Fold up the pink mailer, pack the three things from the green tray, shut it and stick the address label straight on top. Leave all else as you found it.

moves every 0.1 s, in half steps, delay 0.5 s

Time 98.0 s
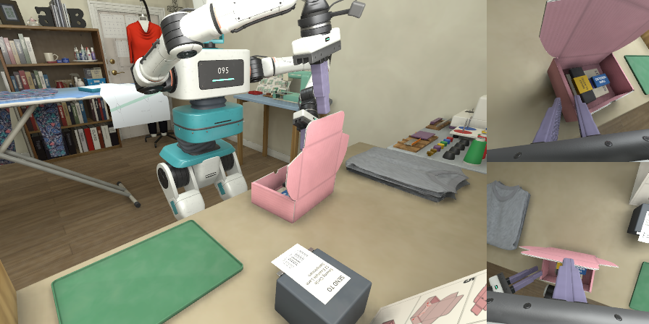C523 R550536408523597507433521428000e465493420 L557590455490574434424451457027e589512565

R476536523497498497500
R461550539493498496500e439506468
R448566550493500496500e427506468
R459580538491500494500
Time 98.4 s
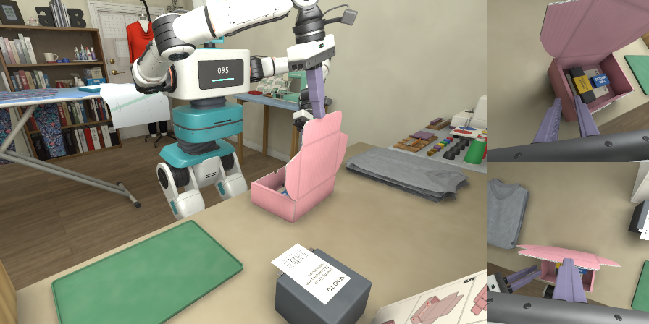C523 R548539410524597505433521428000e461494417 L557590455490574434424451457027e589512565

R482574518490500492500
R497566503490500492500
R505560495492500492500
R511550488493500492500
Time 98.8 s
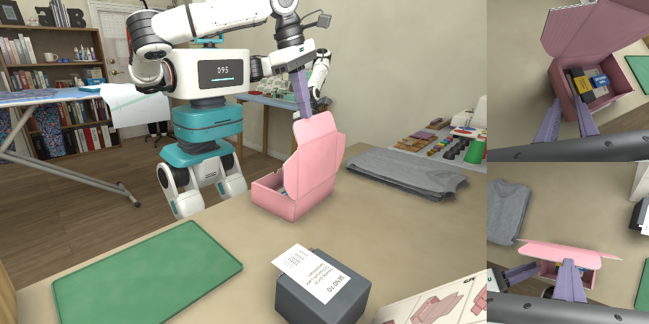C523 R540542417530595499435520427000e449493411 L557590455490574434424452457027e589512565

R513540488493500494500
R508524492
R501508496500502500500 L507508504506494499500
R479476504505510503500 L514484511514474511500
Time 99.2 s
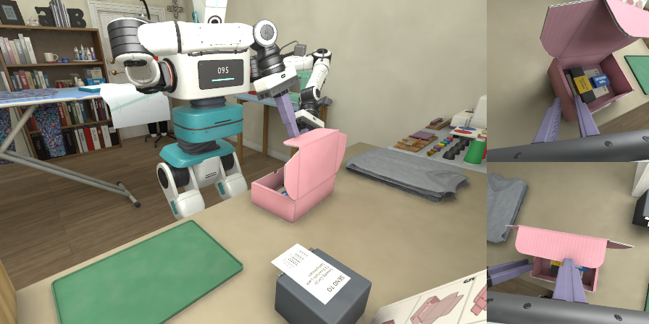C523 R536557421537593492436519426000e440497406 L557590455490574434424451457027e589512565

R454452506509522504500 L523454517523454524500
R442458485517540506500 L523432515525446528500
R441480460526554510500e466488499 L524430511525444528500e490450490
R446492449530560511500e466494499 L526434510525444528500e490448481
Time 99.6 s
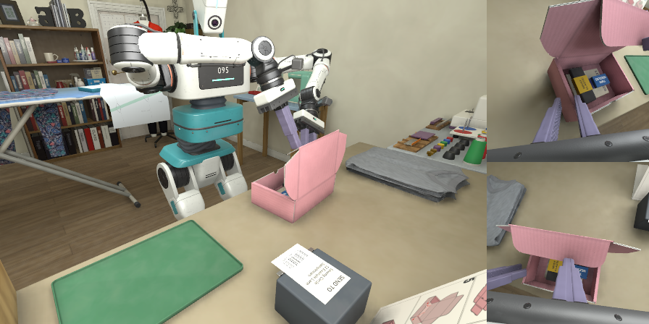C523 R538563420540591488437518425000e440500405 L557590455490574434424451457027e589511565

R446492449531562509500e468498497 L528432510524444530500
R448490450528562510500 L527434506524444530500
R456494449528562510540 L529440500524444530514
R475498445528562510500 L534452487524444530500
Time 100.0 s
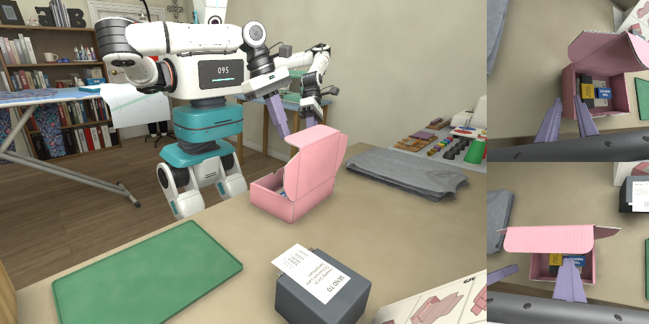C523 R528555418535593489421523443000e434497405 L561580459497583444453449428026e588506566

R494502443528562510500 L537464473522444529500
R516506444528562510500 L542476460522446529500
R533510442527560508500 L546484451523446527500e484486413
R541512442527558508500 L547488445523446527500e480492405
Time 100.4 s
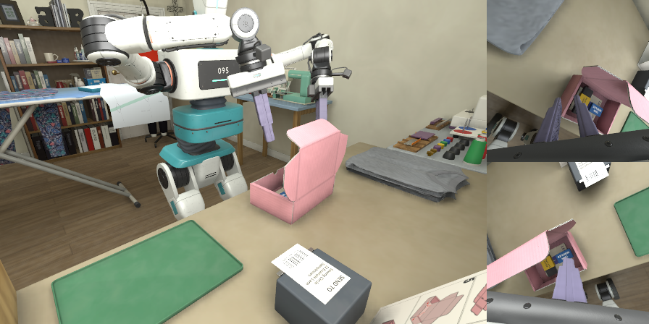C523 R517553406524597497403524491000e427496404 L567565461498591459500459409026e586497562

R541510445525556508500 L545490446521448525500
R528506465515538505500 L530494466513466515500
R511502486
R503498497
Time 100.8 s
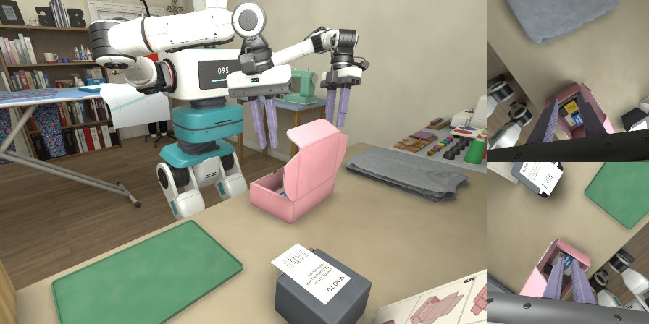C523 R517554394518598510410512542027e431498404 L576557454490596474546481413040e584492549

hold
hold
hold
hold
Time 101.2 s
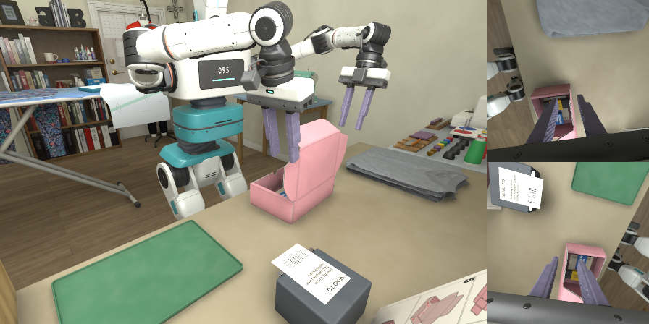C523 R524556385518596520429499570040e446501407 L583556445481597483572502430040e580492530

hold
L502500498
hold
L500500500
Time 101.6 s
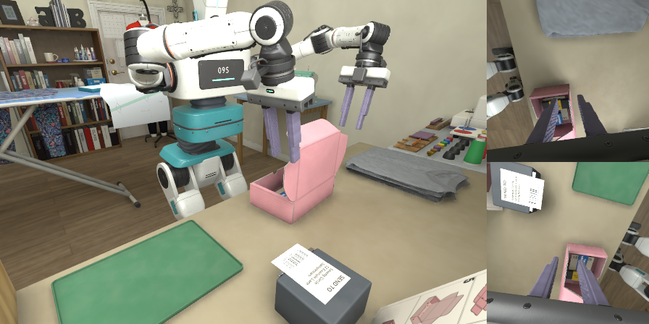C523 R524555384518597519428500570040e447501407 L583556445482597482572500430040e580492531

hold
R500512502500500500490 L497510495500500500490
R500540502498502498500 L487538485498500500500
R500560502 L482560478
R505558505 L483560482498502500500
R507544508500500500470 L490544490498500500470
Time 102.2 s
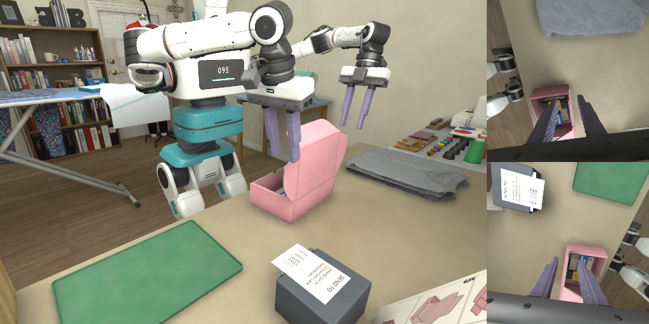C523 R524555384518597519428500570040e447501407 L583555445482597482571500430040e580492531

R505526505 L497526497
R502512502 L498512498500500500500
R502508502
hold
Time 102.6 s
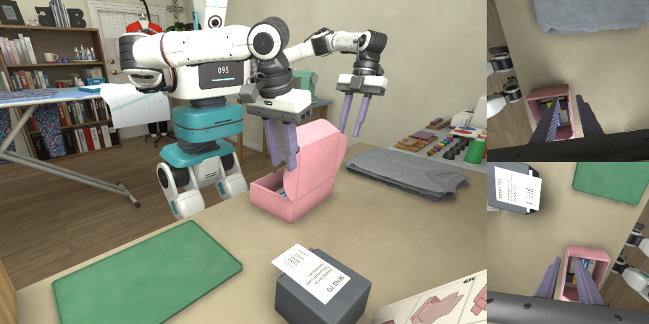C523 R524563385519597518429501570030e444504405 L581563442482597481571499430030e580495529

hold
R495508511502524500500 L490508506500474500500
R487508520502550500500e447482490 L481508512500448500500e501470531
R486508528500564500500 L475508513500436500500e496462530
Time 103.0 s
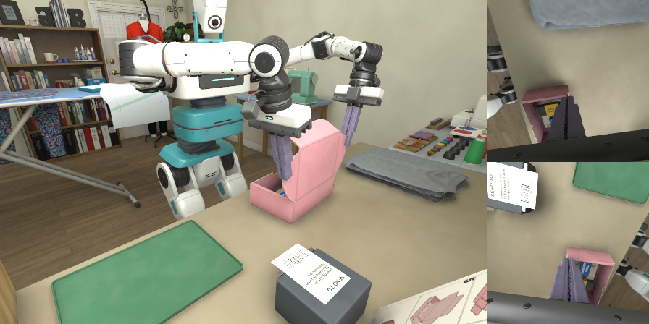C523 R525568386520597517429502571002e444507404 L580568441483597480571498430002e581497528

R490508528502570500500 L473508510502430502500e488460518
R493508531504574501500 L470508506502426502500e481456504
R497508534504576501500 L467508503503424503500e479462493
R501508535504576501500 L466508499503422503500e476470480
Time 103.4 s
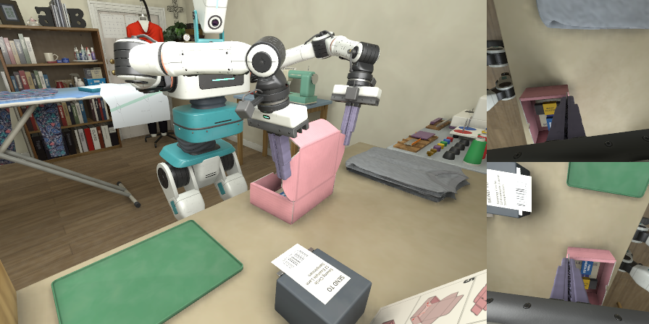C523 R524568387522597515439502579002e441506404 L579568442486596478580498440002e581496530

R505508534503576503500 L466508495503422503500e474478470
R510508531503574503500 L470508489502426502500e474484460
R512506527502572502500 L472508488502430502500
R515506524502566502500 L475506484503434503500
